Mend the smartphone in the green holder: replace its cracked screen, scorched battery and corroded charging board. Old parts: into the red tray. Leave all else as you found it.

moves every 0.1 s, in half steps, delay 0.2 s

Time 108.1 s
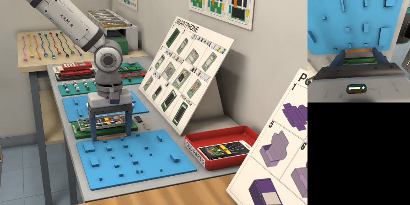C521 R469621494498600505406499467085e401501479

R497462503
R486448520
R475446542500502500500
R463464565
R455488580
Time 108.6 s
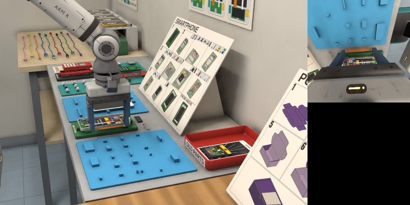C521 R466611498498600505405500468085e393498480

R459508573
R468520556
R481524531
R492524512
R499516502
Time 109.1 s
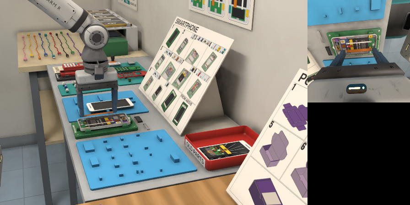C521 R457612514498600505405500468085e390497484

hold
R500500500
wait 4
R500504500501502498500
R502510501
R500512500
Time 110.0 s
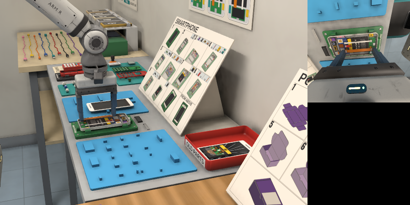C521 R457615515498600505405500468085e391498484

R500510500
hold
R500502500
hold
hold
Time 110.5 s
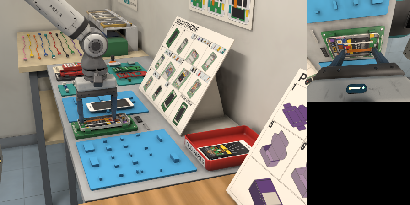C521 R457617515498600505405500469085e392498485

hold
R500502500500500500509
R500502500500500500514
R500500500500500500507
hold
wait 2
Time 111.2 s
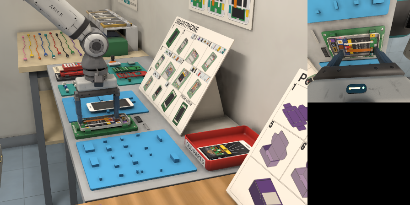C521 R457617515498600505405500469092e392498485

hold
R500496500
R500490500
R501492498498502499500
R503496497494504498480
R501500498493506499500
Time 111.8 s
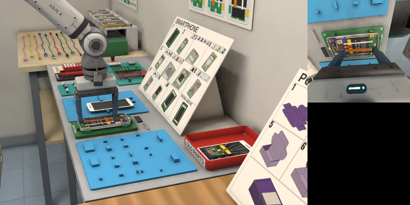C521 R457616515498600505405500469092e391498484

R501500498493506499500
R501502498
R498506499
R498506499
R500504500
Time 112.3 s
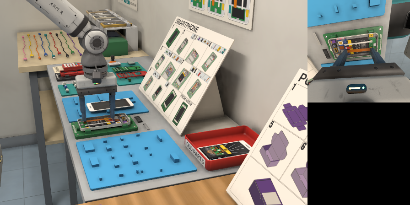C521 R457616514500600500404500473072e392498485

hold
hold
R500502500500498500500
R500502500500496500500
R500502500500494500500
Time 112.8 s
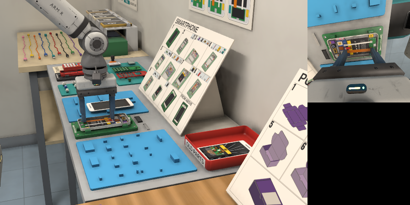C521 R457616514499600500404500472072e392498485

R500502500500494500500
hold
hold
hold
hold
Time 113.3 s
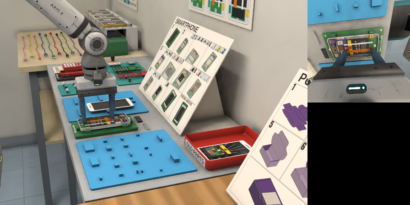C521 R457617514499600500405499469072e392498485

hold
R500502500
hold
R500504500
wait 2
R500496500
R503486500
R517472499
R535466499500500500460
R562472498500500500460
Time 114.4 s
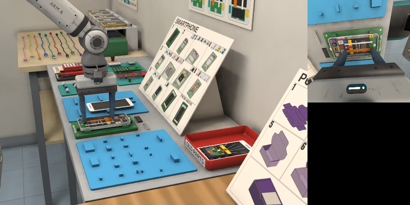C521 R459613514499600500405500469072e391498485

R585482499500500500460
R596492498500500500460
R598500497500500500460
R590510496498500499464
R576520497
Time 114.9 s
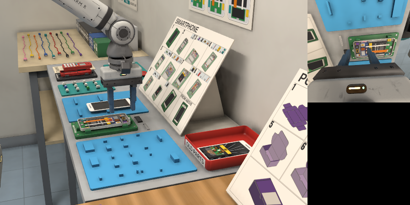C521 R481609513499600500405499469043e405503487

R551532499
R528538498501500498500
R511534499
R503524500
R499512502
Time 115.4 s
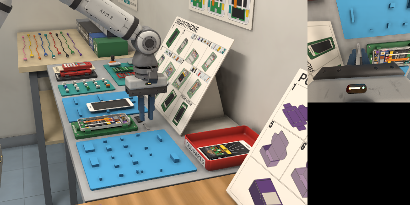C521 R493617513499600500405499469016e418510489

R499504502
hold
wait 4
R498508499
R497514500
R499512502499500502500
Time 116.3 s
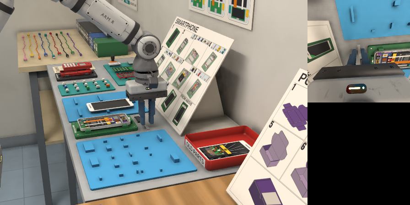C521 R493619513500600500405500469016e418511490

R499506502
R500504500
hold
hold
R500498500500500500494
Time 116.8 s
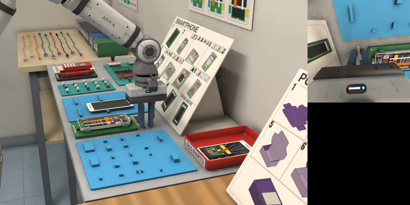C521 R493622513499600500405499469016e419511490

hold
R500500500500500500495
R500500500500500500497
hold
R500500500500500500497
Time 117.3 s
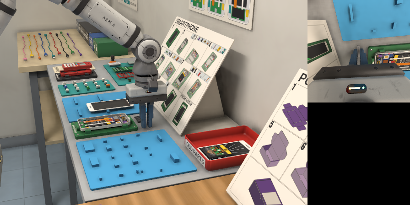C521 R493622513499600500405499469007e419511490

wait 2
R500486500
R497470500
R490454499
R479446500
R449454501
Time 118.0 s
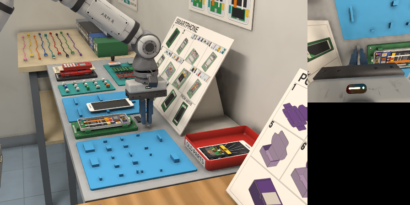C521 R492616513499600500405499469007e416509489

R422470502
R415488504
R424502503
R438514502
R455520501
